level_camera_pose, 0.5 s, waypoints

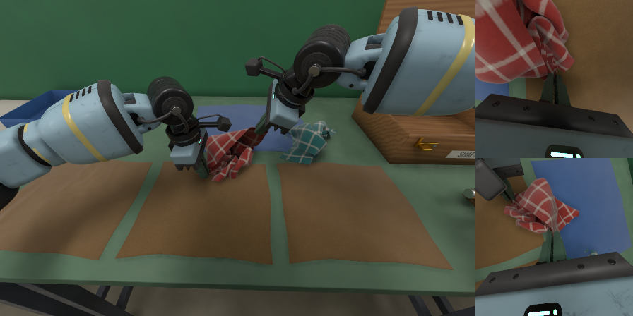R 56 262 399, -35 86 37, 15 -34 93, 2. L -87 363 349, 17 98 8, -9 10 -99, 5. Base. Head 0 42. Camera 1229, 0 67 74, 100 0 0
R514565350465586537515466593002 L478591337517598508491510401005 B500500500 E500500

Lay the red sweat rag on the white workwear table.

R514565350465586537515466593003 L478588337518598508490510401003 E499500
